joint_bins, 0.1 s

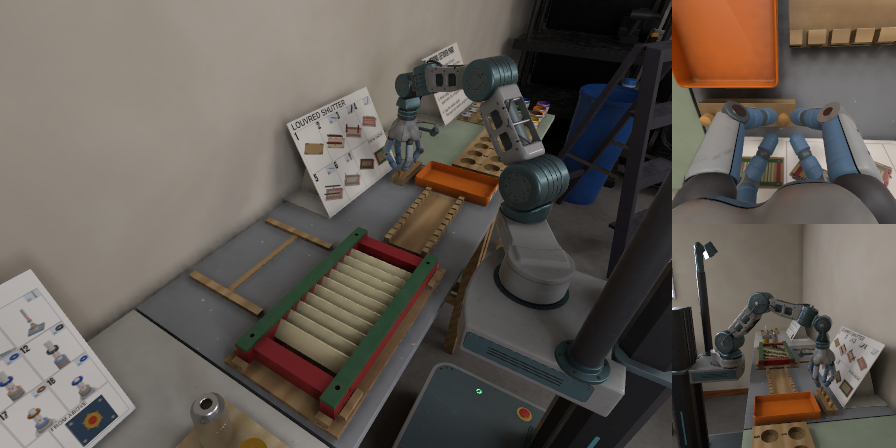R joints 65 -39 37 77 0 66 -71, 543 -359 75, 0 0 -100, 72 70 0, 32, tips 0 -26 157, 25 0 158, 0 25 157, -25 0 157. Torso joints 582. Base. Camera 84 774 696, 43 -68 -59, -84 -54 1

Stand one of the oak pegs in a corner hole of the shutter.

128 128 129 127 128 127 128 50 128 128 128 128 128 128 128 128 128 128 128 128 128 128 128 128
